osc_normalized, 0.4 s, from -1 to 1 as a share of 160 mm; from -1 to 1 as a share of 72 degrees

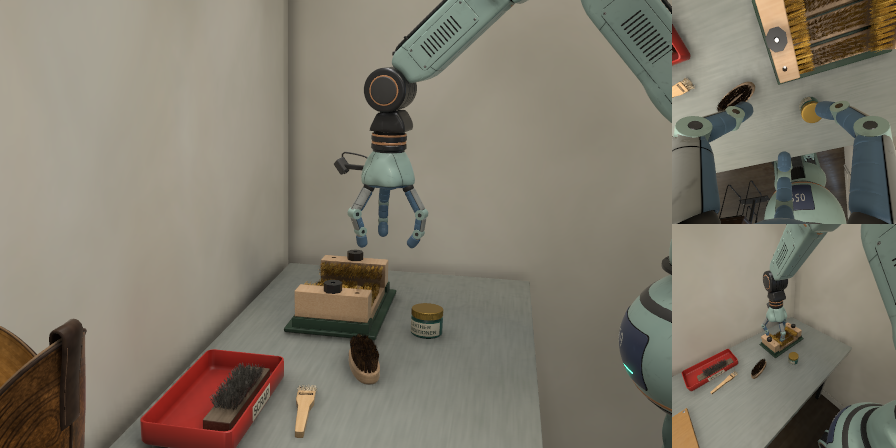R 495 -96 194, 0 0 -100, -75 -66 0, 80, tips 0 -47 147, 42 24 146, -41 24 146. Base. Camera 357 1185 529, 17 -96 -24, -98 -18 1

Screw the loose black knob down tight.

[-0.014, 0.003, -0.004, 0.000, 0.000, 0.000, -0.13, 0.000, 0.000, 0.000, 0.000, 0.000, 0.000, 0.000, 0.000, 0.000, 0.000, 0.000, 0.000]
